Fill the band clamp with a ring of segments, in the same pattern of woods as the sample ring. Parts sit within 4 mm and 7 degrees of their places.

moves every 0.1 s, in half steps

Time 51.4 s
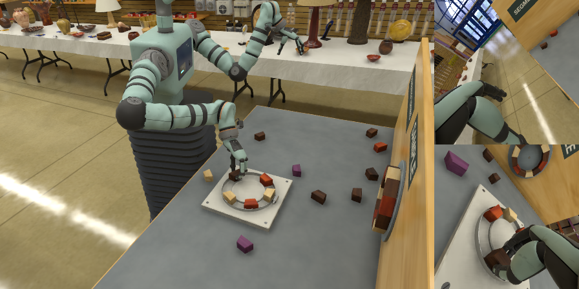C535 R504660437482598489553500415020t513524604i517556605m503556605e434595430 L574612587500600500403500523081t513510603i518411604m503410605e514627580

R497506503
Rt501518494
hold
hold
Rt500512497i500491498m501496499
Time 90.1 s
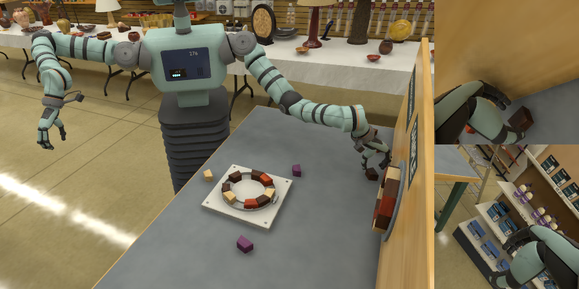C535 R357628452500600500464500407041t512512604i517566605m504567605e330568538 L614659436500600500400500497042t512488604i517434605m503433605e560632502

hold
L502514504500502500500t500494500i500506500m500505500
L502530504500504500500t500488500i500511500m500511500
L502526504t500488500i500512500m500512500
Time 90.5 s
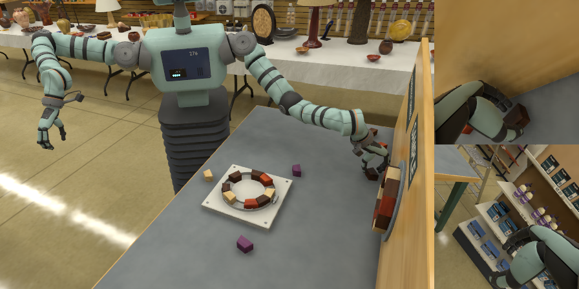C535 R357628452500600500464500407041t512512604i517566605m504567605e330568538 L614664436500600500400500499028t512481604i517441605m503440605e560633503

L502514504t500499500i500501500m500501500
L499504503t501493498i500505498m500502499
L499500503t502485496i500510497m500503499
Lt502478493i500515496m500508498
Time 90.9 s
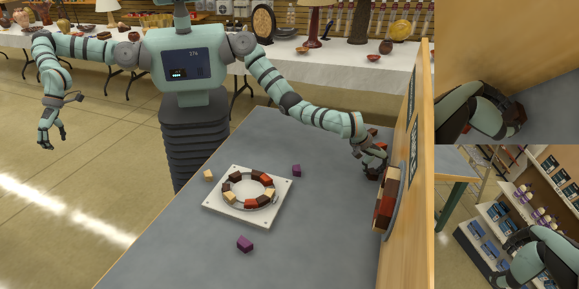C535 R357628452499600500464500407041t512512604i517566605m504567605e330568538 L614665436500600500400500499021t513477604i518444605m503443605e560633504

hold
Li499514496
L501496502
L501484502
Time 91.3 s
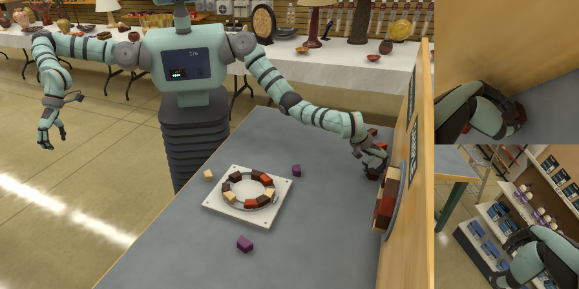C535 R357628452500600500464500407041t512512604i517566605m504567605e330568538 L614665436500600500400500499020t512477604i517445605m503444605e560633504

L496468500500502500500
L472454495500516500500
L442444488500530500500
L415446481500544500500e478522505
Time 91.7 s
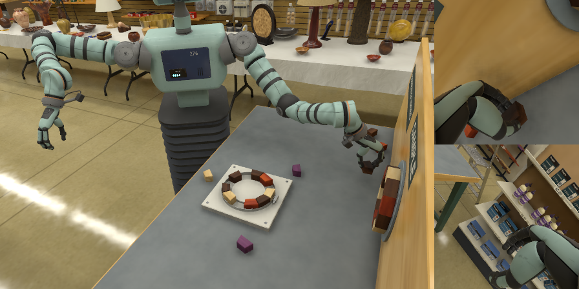C535 R357628452499600500464500407041t512512604i517566605m504567605e330568538 L605655433500600500401500515020t512476604i517445605m503444605e558635503

L393456475500558500500
L385474472500562500500
L384490470500562500500
L384498470501564502500e481518506
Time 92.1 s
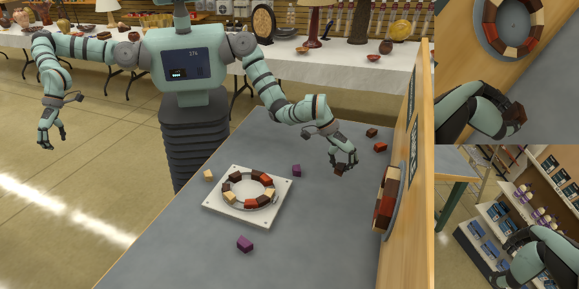C535 R357628452500600500464500407041t512512604i517566605m504567605e330568538 L580651426501600500419501559020t512476604i517445605m503444605e551641505

L384498470501564502500e486512504
L385498472501562502500e484506498
L382498471499564503500
L382498471499564503500
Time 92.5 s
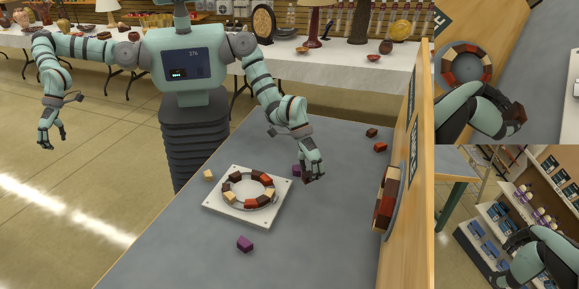C535 R357628452499600500464500407041t512512604i517566605m504567605e330568538 L557651420501600500451501587020t512476604i517445605m503444605e548643505

L383498473501564502500
L382498471501564502500
L384498470499562503500
L384498470499562503500
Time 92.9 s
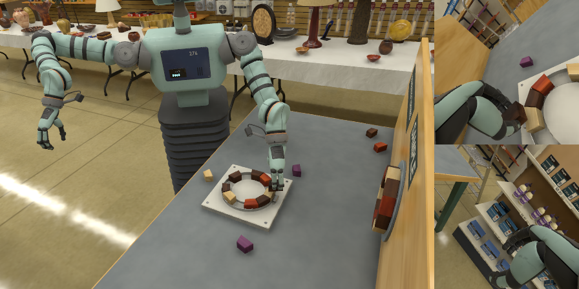C535 R357628452500600500464500407041t512512604i517566605m504567605e330568538 L528651412501600500502500600020t512476604i517445605m503444605e543641500

L385498472501562502500
L397498475501556502500
L414498479499548503500
L439500485499536503500
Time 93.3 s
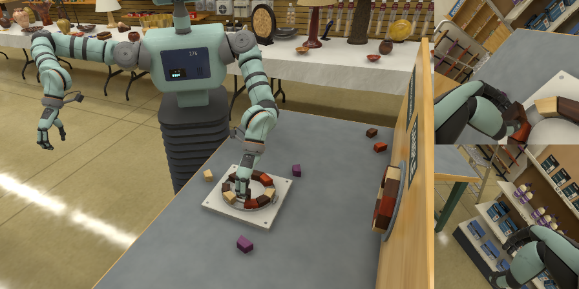C535 R357628452500600500464500407041t512512604i517566605m504567605e330568538 L507651406500600500541499591020t512476604i517445605m503444605e536635492

L459504492499522503500
L481502497498510501500
hold
hold
hold
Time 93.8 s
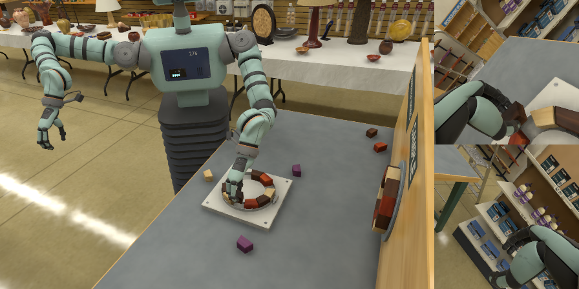C535 R357628452500600500464500407041t512512604i517566605m504567605e330568538 L503652405500600500548500588020t512476604i517445605m503444605e533633491

L501498502
L502502504501500502500
L503508507499498503500
L505512507499498503500
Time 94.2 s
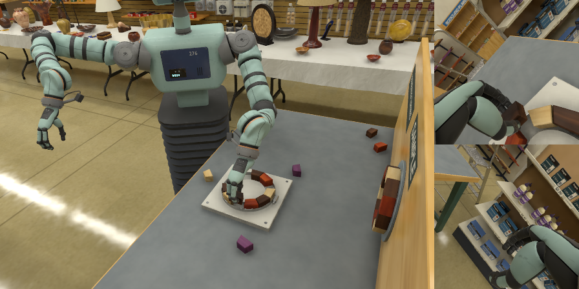C535 R357628452500600500464500407041t512512604i517566605m504567605e330568538 L503653405499600500547501588020t512476604i517445605m503444605e534634491

L504516505
L505516507
L507512512
L507512512
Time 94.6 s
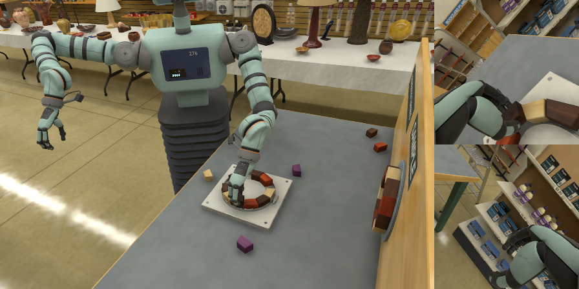C535 R357628452500600500464500407041t512512604i517566605m504567605e330568538 L504657407499600500547501588020t512476604i517445605m503444605e534636493

L505512507
L503514503
L501514502
L501508502
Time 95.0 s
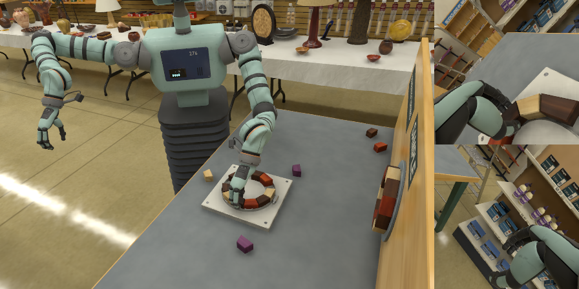C535 R357628452500600500464500407041t512512604i517566605m504567605e330568538 L504661407499600500547501588020t512476604i517445605m503444605e535638495

Lt501482494i500514495m501507497
L501498502
hold
hold
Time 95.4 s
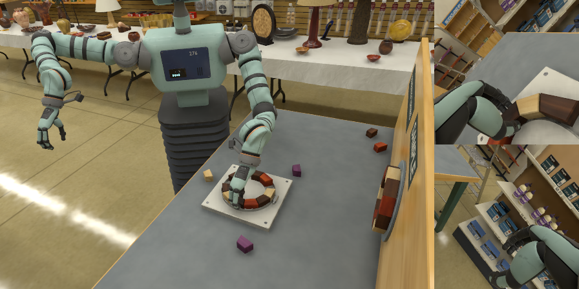C535 R357628452500600500464500407041t512512604i517566605m504567605e330568538 L504661407499600500547501588020t512477604i518445605m504444604e534638495

Lt501490498i499507498m500503499
Lt500499500i499500500m499500500
Lt500501500i500499500m500499500
Lt500501500i500498500m500498500
Lt500501500i501498500m500498500
Lt500502500i500497500m500497500
Lt501509500i500491500m500491500
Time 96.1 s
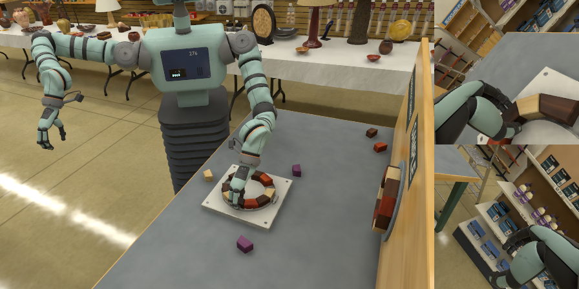C535 R357628452500600500464500407041t512512604i517566605m504567605e330568538 L504661407499600500547501588025t512480604i518442605m503441605e534638495

Lm500493500
hold
Lm500498500
Lt500501500i500499500
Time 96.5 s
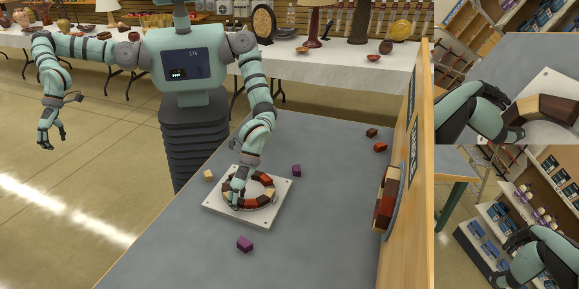C535 R357628452500600500464500407041t512512604i517566605m504567605e330568538 L504661407499600500547501588041t513488604i518434605m503434605e534638495

hold
L503484503
L503462503
L501460502
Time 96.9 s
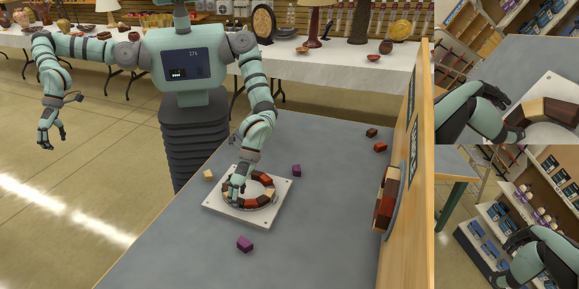C535 R357628452500600500464500407041t512512604i517566605m504567605e330568538 L504656407499600500547501588042t513488604i518434605m503434605e535637494

L501478502
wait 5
L503498503
hold
hold
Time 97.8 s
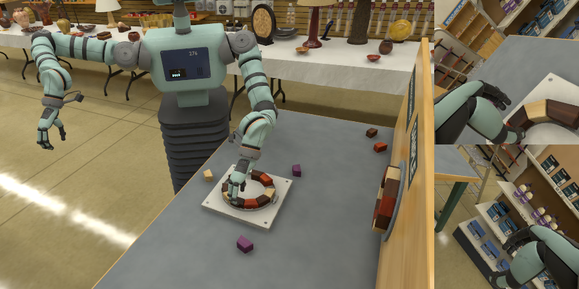C535 R357628452500600500464500407041t512512604i517566605m504567605e330568538 L504655407499600500547501588042t513488604i518434605m503434605e535636493

hold
R502490504 L502490504
R502476504e497492499 L502474504e506474499
R502460504e496484500 L502458504e512448501
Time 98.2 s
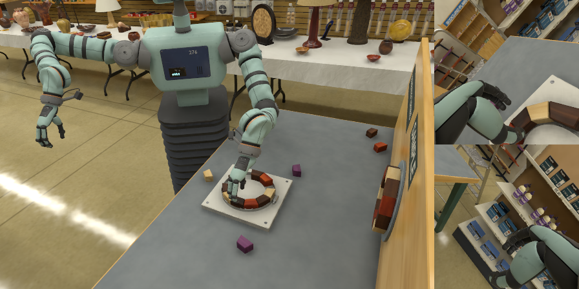C535 R357625452500600500464500407041t512512604i517566605m504567605e330567539 L504651407499600500547501588042t513488604i518434605m503434605e536634493

R502448504498500501500e494478501 L502448504e510436502
R502446505e496478500 L502446504e509438500
R502454504e497480497 L503456503e504444500
R502462499e496482495 L503464501e503448503
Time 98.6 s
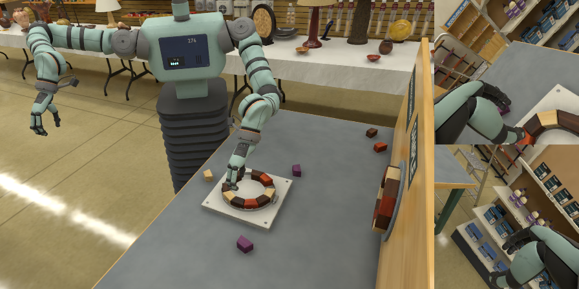C535 R357614453499600499464499407041t512512604i517566605m504567605e329560539 L504641407499600500547501588042t513488604i518434605m503434605e538621493

R502466499e495484493 L502468499e503448503
R503478501e495488493 L503478501e502456505
L502492504e503478503
L502500504
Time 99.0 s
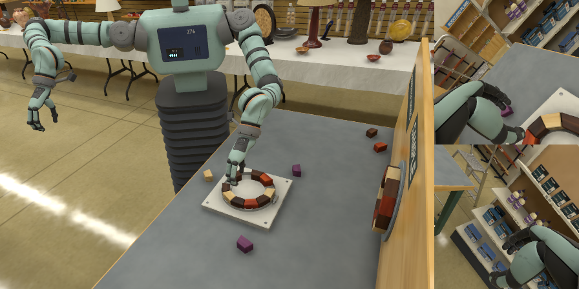C535 R357611452499600500464499407041t512512604i517566605m504567605e328557539 L504638407499600500547501588042t513488604i518434605m503434605e539612494

R503498501502500499500
hold
hold
L524496514500494500500
